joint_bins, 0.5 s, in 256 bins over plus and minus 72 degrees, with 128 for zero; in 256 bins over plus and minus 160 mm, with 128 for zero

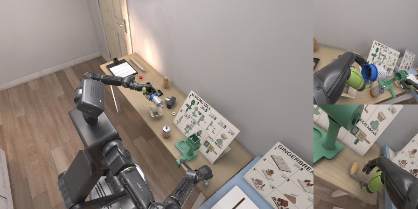R joints 32 95 -55 110 58 -28 38, 431 -469 49, 10 -2 -99, 99 -2 10, 30, tips 15 24 124, 23 69 126, 6 69 125, -10 40 66, -21 39 60. L joints 59 67 -63 121 77 -22 79, 470 102 229, 1 -93 -37, -100 -1 1, 45, tips 15 -15 124, 24 -76 125, 6 -74 125, -10 -43 56, -22 -42 51. Torso joints 357. Base. Camera -35 -654 1166, 38 54 -75, 81 -58 0

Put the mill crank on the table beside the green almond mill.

129 130 130 129 132 127 126 84 128 127 128 129 130 128 128 128 128 128 128 128 128 128 128 128 128 128 128 128 128 128 81 128 128 128 128 128 128 128 128 128 128 128 128 128 128 128 128 128 128 128
